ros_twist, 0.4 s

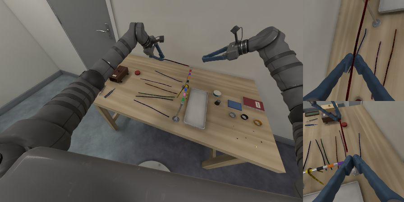R 727 -214 288, 36 71 -60, 92 -36 12, 0. L 776 55 241, 43 -51 -74, -81 14 -57, 3. Camera 94 13 619, 60 10 -79, 17 -99 0

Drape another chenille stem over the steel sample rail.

right_twist: {linear: {x: 0.000, y: 0.000, z: 0.000}, angular: {x: 0.00, y: 0.00, z: 0.00}}
right_gripper: {position: 0.000}
left_twist: {linear: {x: 0.000, y: -0.031, z: -0.002}, angular: {x: 0.00, y: 0.00, z: 0.00}}
left_gripper: {position: 0.005}
